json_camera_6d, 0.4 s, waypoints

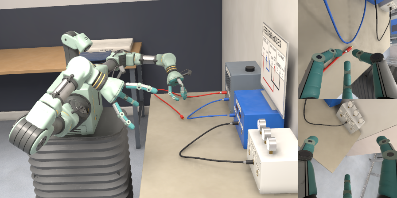R -31 26 1401, 82 52 25, 22 12 -97, 142, tips 0 -82 147, 71 41 147, -71 41 147. L 175 -12 2177, 29 87 -39, 23 -46 -86, 28, tips 0 22 147, 19 -11 146, -19 -11 146. Base. Camera 880, -6 -93 -36
{"right": {"position": [-0.031, 0.026, 1.401], "rotation": [0.533, -0.846, 0.019, 0.217, 0.115, -0.969], "gripper": 0.142, "thumb": [0.000, -0.082, 0.147], "index": [0.071, 0.041, 0.147], "middle": [-0.071, 0.041, 0.147]}, "left": {"position": [0.175, -0.012, 2.177], "rotation": [0.929, -0.160, 0.334, 0.228, -0.464, -0.856], "gripper": 0.028, "thumb": [0.000, 0.022, 0.147], "index": [0.019, -0.011, 0.146], "middle": [-0.019, -0.011, 0.146]}, "base": [0.000, 0.000, 0.000]}

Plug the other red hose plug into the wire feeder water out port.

{"right": {"position": [-0.031, 0.026, 1.401], "rotation": [0.532, -0.847, 0.018, 0.217, 0.116, -0.969], "gripper": 0.142, "thumb": [0.000, -0.082, 0.147], "index": [0.071, 0.041, 0.147], "middle": [-0.071, 0.041, 0.147]}, "left": {"position": [0.155, 0.006, 2.170], "rotation": [0.970, -0.141, 0.199, 0.123, -0.422, -0.898], "gripper": 0.029, "thumb": [0.000, 0.022, 0.146], "index": [0.019, -0.010, 0.147], "middle": [-0.019, -0.011, 0.146]}, "base": [0.000, 0.000, -0.001]}
